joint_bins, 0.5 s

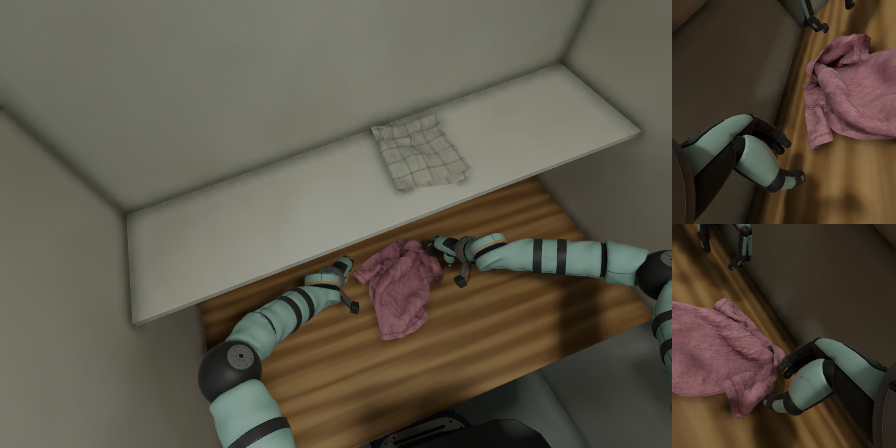R joints 63 51 -79 92 56 -47 66, 545 -151 101, 3 4 -100, 93 36 4, 34, tips 12 16 105, 18 62 105, 3 62 105. L joints 88 39 -115 79 55 -21 65, 579 105 96, 11 6 -99, -78 62 -5, 34, tips 13 -16 104, 18 -62 105, 3 -63 105. Torso joints 341. Base. Camera 190 138 1003, 52 -5 -85, -28 -95 -11

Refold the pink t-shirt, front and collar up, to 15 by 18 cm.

108 121 136 130 99 110 171 107 128 128 128 128 128 128 128 128 128 122 92 113 84 134 153 101 107 128 128 128 128 128 128 128 128 128 128 128 128 128
